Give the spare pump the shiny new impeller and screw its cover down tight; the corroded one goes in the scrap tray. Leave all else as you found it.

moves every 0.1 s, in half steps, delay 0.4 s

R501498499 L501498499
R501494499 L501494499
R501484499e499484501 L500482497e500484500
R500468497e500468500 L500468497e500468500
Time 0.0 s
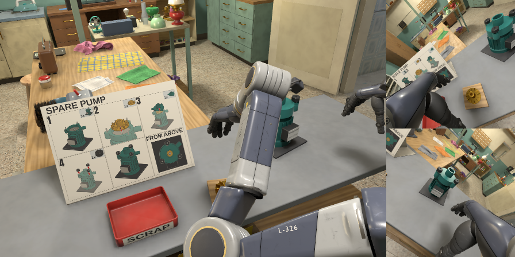C532 R619617441500600500456500590096t515488623i521606624m504606625r487607622l472604602e697607410 L522608405500600500544500410096t515512623i521394624m504394625r487393622l472396602e506602324

R500454497e499456501 L501454499e500456503
R501446496e496452504 L503446497e500452506
R501448499e496452504 L501448499e499452504
R501456499e499458501 L501456499e500458500
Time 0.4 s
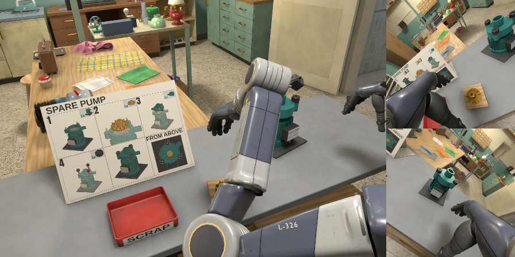C532 R619613441500600499456500590096t515488623i521606624m504606625r487607622l472604602e697603410 L522604405500600500544500410096t515512623i521394624m504394625r487393622l472396602e506598324

R501460499e500460500 L501460499e500460500
R501460499e500460500 L501460499e500460500
R501458499e499460501 L500458497e500460500
R501460499e500460500 L500460497e500462500
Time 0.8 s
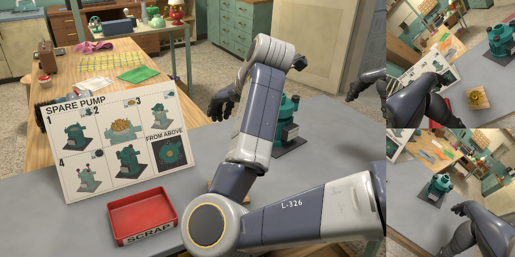C532 R619604440500600500456500590096t515488623i521606624m504606625r487607622l472604602e697596411 L522594405500600500544500410096t515512623i521394624m504394625r487393622l472396602e506590324

R500470497e501466496 L501470499e503466497
R500484497e501480493 L501484499e501480496
hold
R501500499
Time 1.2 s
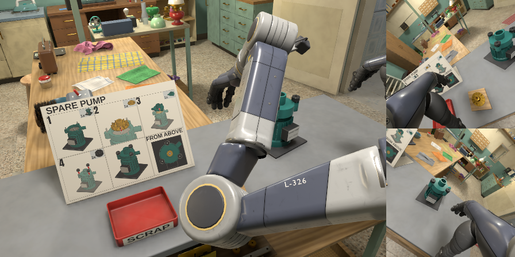C532 R619594441500600499456500590096t515488623i521606624m504606625r487607622l472604602e697585411 L522584405500600500544500410096t515512623i521394624m504394625r487393622l472396602e506579324

hold
L501498499
hold
B501501505
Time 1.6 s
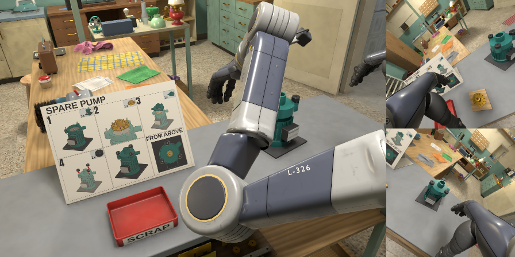C532 R619592440500600499456500590096t515488623i521606624m504606625r487607622l472604602e697582410 L522583405500600500544500410096t515512623i521394624m504394625r487393622l472396602e506576324

B504503516
B508506530
B511508542
B514511553
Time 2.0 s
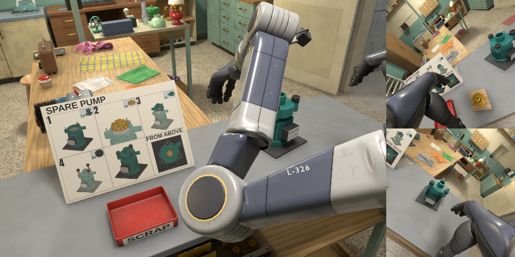C532 R619592441500600499456500590096t515488623i521606624m504606625r487607622l472604602e696582410 L522583405500600500545500410096t515512623i521394624m504394625r487393622l472396602e506576323

B516513562
B518514568
B518514572
B518515575
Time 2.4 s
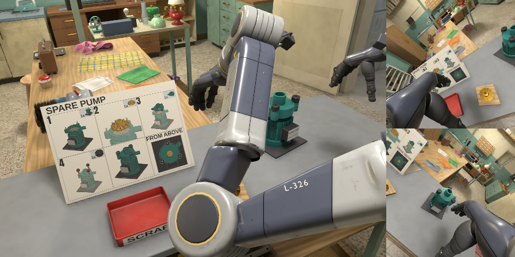C532 R598592441500600499445500584096t515488623i521606624m504606625r487607622l472604602e679582420 L506583394500600500555500416096t515512623i521394624m504394625r487393622l472396602e500576311

B518515574
B518515571
B517514565
B515512557
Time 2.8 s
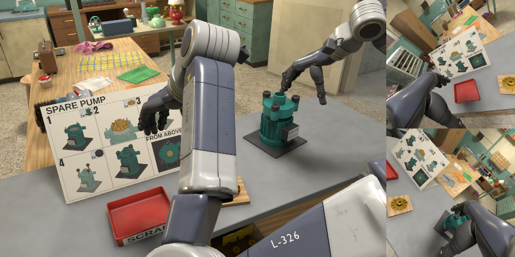C532 R561592436500600499428501570096t515488623i521606624m504606625r487607622l472604602e645582433 L482583370500600500572500430096t515512623i521394624m504394625r487393622l472396602e494576287

L504498498 B512509546
B509506535
B505504522
B502502509
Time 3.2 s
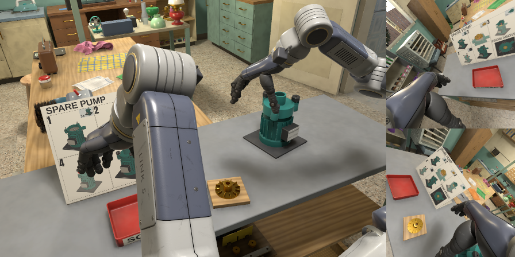C532 R529592423501600500416501554096t515488623i521606624m504606625r487607622l472604602e612582437 L464583343500600500584500446096t515512623i521394624m504394625r487393622l472396602e493576265

hold
hold
hold
hold
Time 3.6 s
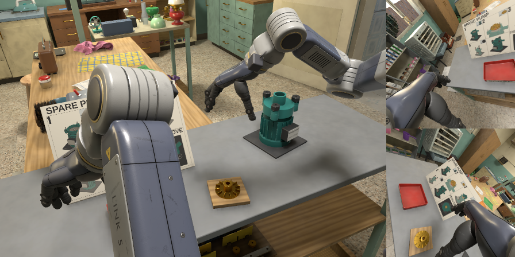C532 R519592417500600500412501548096t515488623i521606624m504606625r487607622l472604602e600582437 L460583332500600500588500452096t515512623i521394624m504394625r487393622l472396602e494577256

hold
hold
hold
hold
